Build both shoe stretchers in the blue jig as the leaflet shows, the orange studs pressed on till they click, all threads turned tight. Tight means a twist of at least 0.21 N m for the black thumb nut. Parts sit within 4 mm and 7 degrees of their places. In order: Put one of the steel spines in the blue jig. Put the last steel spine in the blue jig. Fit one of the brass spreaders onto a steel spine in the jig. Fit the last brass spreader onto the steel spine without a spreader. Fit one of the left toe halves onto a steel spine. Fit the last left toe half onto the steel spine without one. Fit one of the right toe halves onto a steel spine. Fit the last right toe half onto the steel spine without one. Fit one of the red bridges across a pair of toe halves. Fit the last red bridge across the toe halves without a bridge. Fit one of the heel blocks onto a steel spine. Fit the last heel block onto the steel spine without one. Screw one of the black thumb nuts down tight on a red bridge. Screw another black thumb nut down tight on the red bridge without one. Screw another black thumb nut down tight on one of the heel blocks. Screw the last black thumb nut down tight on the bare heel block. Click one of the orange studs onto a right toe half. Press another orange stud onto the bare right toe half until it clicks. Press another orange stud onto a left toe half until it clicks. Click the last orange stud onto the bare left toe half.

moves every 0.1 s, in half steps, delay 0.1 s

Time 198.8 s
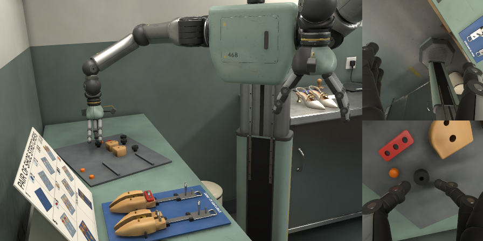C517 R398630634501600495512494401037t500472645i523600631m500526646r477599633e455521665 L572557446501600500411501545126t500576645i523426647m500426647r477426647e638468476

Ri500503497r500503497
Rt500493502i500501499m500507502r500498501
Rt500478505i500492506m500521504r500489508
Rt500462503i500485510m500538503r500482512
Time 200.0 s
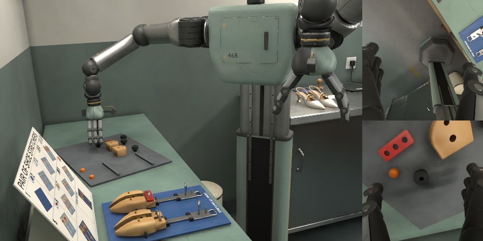C517 R398630633501600494512494401126t500426645i523573647m500573647r477573647e455521665 L572557446501600500411501545126t500576645i523426647m500426647r477426647e638468476

R504472502500496500500t500509500i500492500m500492500r500492500
R506470505500484500500t500511500i500490500m500490500r500490500
R508476509500470500500t500510500i500489500m500489500r500489500
R512484511503454501500t500508500i500489500m500489500r500489500
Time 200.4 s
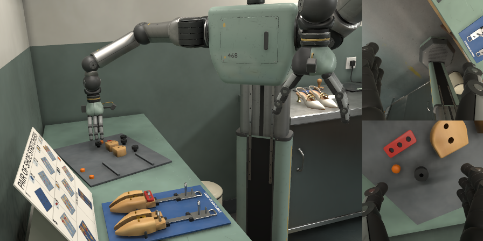C517 R398625634502600495524494403109t500436645i523563647m500562647r477562647e456518666 L572557446501600500411501545126t500576645i523426647m500426647r477426647e638468476

R515490511503440501500t500506500i500489500m500489500r500489500e500486500
R517494510501432502500t500506500i500489500m500489500r500489500
R517496515501428502500t500506500i500489500m500489500r500489500
R519500516502426503500t500507500i500489500m500489500r500489500
